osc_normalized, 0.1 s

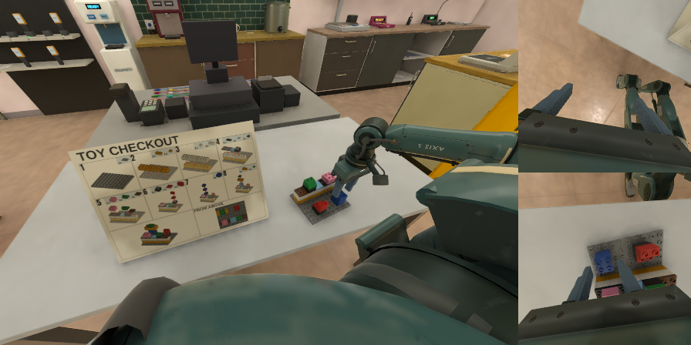R 297 -447 65, 0 0 -100, 3 100 0, 44. L 261 400 247, 0 0 -100, 0 -100 0, 110. Base. Head -29 45. Camera 101 -39 507, 62 -34 -70, -48 -88 0

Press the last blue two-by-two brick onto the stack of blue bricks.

[0.091, 0.005, 0.067, 0.000, -0.001, -0.018, 0.19, 0.000, 0.000, 0.000, 0.000, 0.000, 0.000, -1.00, 0.000, 0.000, 0.000, 0.000, 0.000]
